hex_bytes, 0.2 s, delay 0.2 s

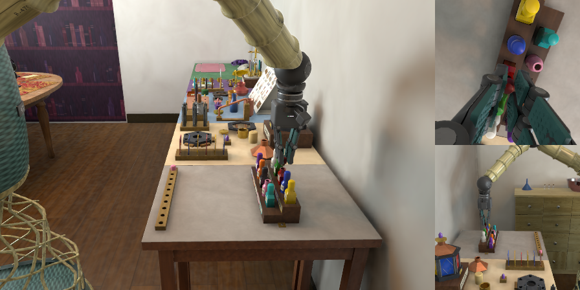R 181 359 778, 0 100 0, -100 0 -2, 12. Camera 494, 0 39 92, 100 0 0

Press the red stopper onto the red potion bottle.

80480A86F800800800FFF
